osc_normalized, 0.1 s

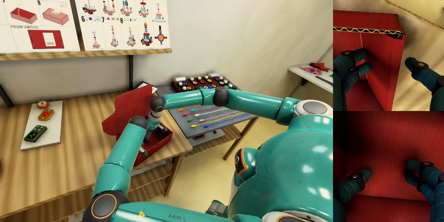R 572 -9 20, 7 2 -100, -10 99 1, 50, tips 0 -34 145, 12 33 147, -12 33 147. L 557 147 45, 21 -2 -98, 9 100 0, 52, tips 0 34 146, 12 -38 147, -12 -33 147. Base. Camera 237 421 701, 39 -64 -66, -76 -63 15

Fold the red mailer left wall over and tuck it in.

[0.000, 0.000, 0.000, 0.000, 0.000, 0.000, 0.08, 0.000, 0.000, 0.000, 0.000, 0.000, 0.000, 0.000, 0.000, 0.000, 0.001, 0.011, -0.025, 0.000, 0.000, 0.000, 0.21, 0.000, 0.000, 0.000, 0.000, 0.007, -0.003, 0.000, 0.000, 0.000, 0.000, 0.000, 0.000]
